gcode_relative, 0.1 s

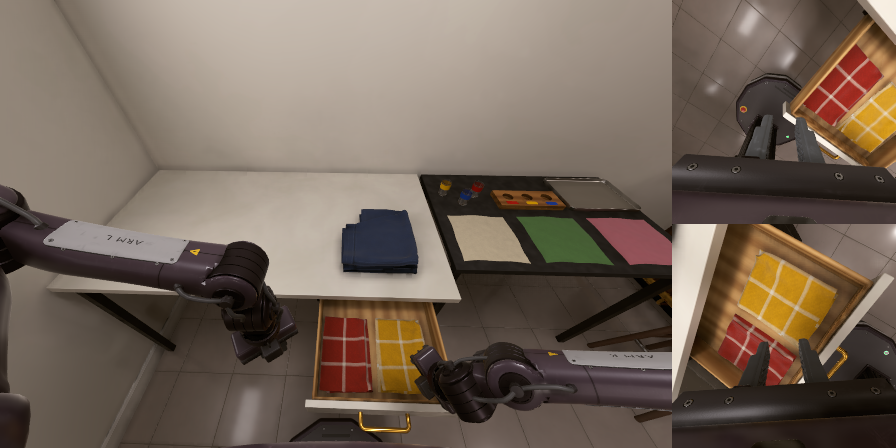R 290 -209 897, 36 3 -93, -78 -53 -32, 34. L 305 134 991, 0 -1 -100, 52 -85 1, 26. Base. Head 0 46. Camera 135 -1 1565, 70 0 -72, 0 -100 0

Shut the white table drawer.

T1 G91 G1 X-7.5 Y0.5 Z-4.3 A0.6 B-1.2 C-1.7 S33.8
T2 G91 G1 X-0.4 Y5.4 Z0.3 A0.2 B0.0 C1.4 S26.0
